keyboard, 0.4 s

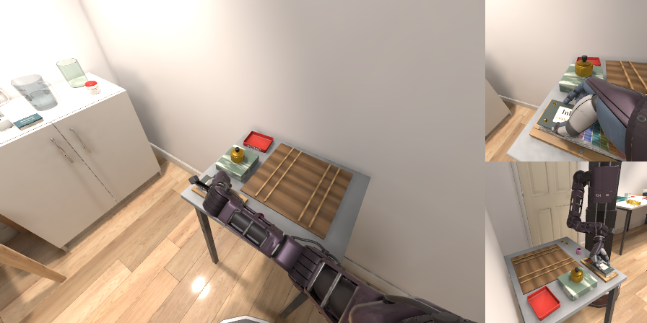R -113 562 434, -57 73 39, 56 0 83, 27, tips 13 10 104, 12 62 106, 5 37 56, -9 35 50, -18 34 45. Base. Head -10 47. Camera 1388, 0 73 69, 100 0 0

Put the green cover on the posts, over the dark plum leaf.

> f2 x15
